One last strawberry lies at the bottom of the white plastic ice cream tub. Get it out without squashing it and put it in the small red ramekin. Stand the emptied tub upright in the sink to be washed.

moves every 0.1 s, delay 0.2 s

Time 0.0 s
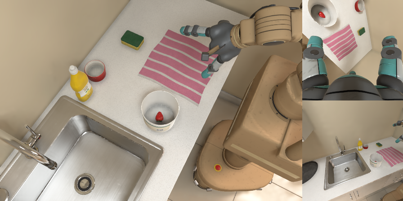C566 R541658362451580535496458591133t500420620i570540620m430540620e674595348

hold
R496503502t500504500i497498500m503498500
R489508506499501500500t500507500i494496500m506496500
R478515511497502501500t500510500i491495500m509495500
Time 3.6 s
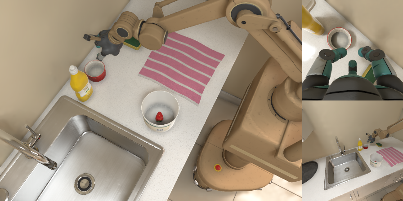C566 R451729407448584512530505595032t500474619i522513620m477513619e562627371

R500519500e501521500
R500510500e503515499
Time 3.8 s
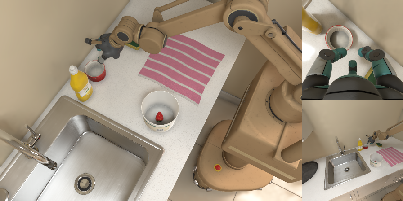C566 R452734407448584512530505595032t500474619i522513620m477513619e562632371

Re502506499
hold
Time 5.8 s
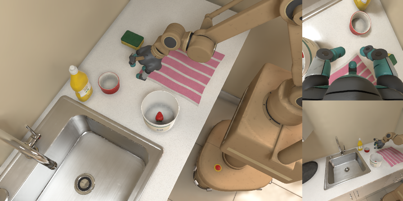C566 R493724383445583492496507600040t500470619i526515620m474515619e589611362

R545492470499489500500
R535497473499491500500
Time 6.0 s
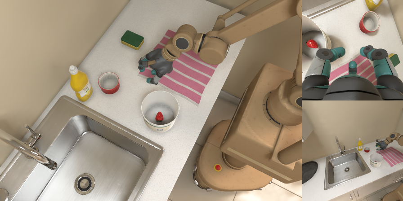C566 R505721375446583486485507599040t500470619i526515620m474515619e600605358

R522503479499494500500
R510505487
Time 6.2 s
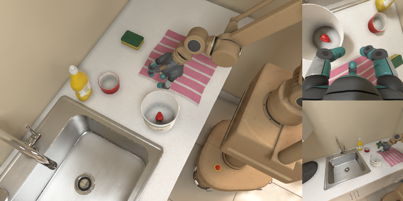C566 R513721369447583482478507597040t500470619i526515620m474515619e605603356

R504503494
hold
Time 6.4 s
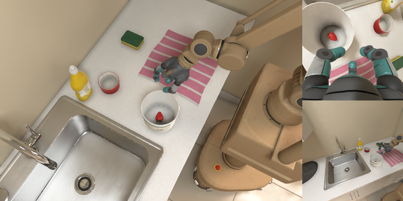C566 R515722367447583481476508597040t500470619i526515620m474515619e606603355

hold
R499501500i499499500
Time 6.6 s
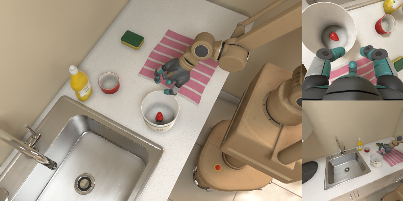C566 R516722366447583480476508597040t500470619i526515620m474515619e605603355

R496508496t500504500i496498500m503498500
R492515493500499501500t500505500i495497500m504498500
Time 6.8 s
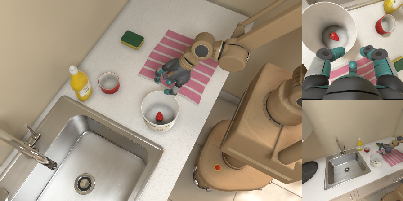C566 R515722366448583480476508597040t500470619i526515620m474515619e605603355

R487522492i495497499
R485525493t500505500i495497499m504498500
